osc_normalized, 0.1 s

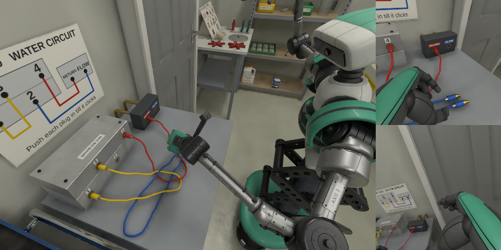R 446 -248 470, 24 82 -52, 97 -16 18, 96, tips 15 -12 123, 21 106 124, 4 106 125, -13 107 122, -28 104 102. L 531 287 74, -5 -60 -80, -99 10 -1, 20, tips 15 -22 124, 15 -71 125, 7 -43 74, -10 -40 66, -21 -39 59. Base. Camera 325 718 603, 31 -66 -68, -91 -41 -1

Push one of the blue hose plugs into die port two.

[0.000, 0.000, 0.000, 0.000, 0.000, 0.000, -1.00, 0.000, 0.000, 0.000, 0.000, 0.000, 0.000, 0.000, 0.000, 0.000, 0.000, 0.000, 0.000, 0.000, 0.000, 0.000, -0.001, -0.003, -0.012, 0.013, -0.003, -0.007, 0.58, 0.000, 0.000, 0.000, 0.000, 0.000, 0.000, 0.000, 0.000, 0.000, 0.000, 0.000, 0.000, 0.000, 0.000, 0.000, 0.000, 0.000, 0.000]
